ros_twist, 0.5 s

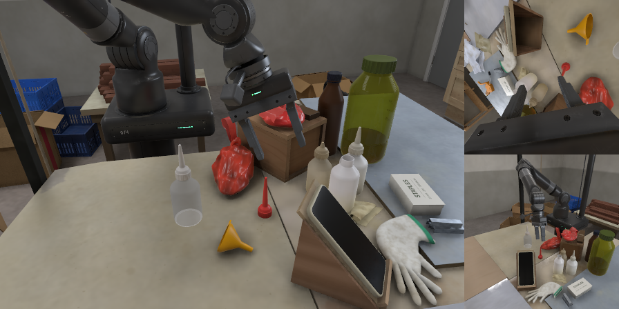R 569 300 168, 16 34 -93, -22 -90 -37, 65. Camera 1052 156 435, -86 11 -49, 14 99 -3

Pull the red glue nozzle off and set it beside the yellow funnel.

twist: {linear: {x: 0.026, y: 0.024, z: 0.073}, angular: {x: 0.46, y: -0.21, z: 0.00}}
gripper: {position: 0.069}
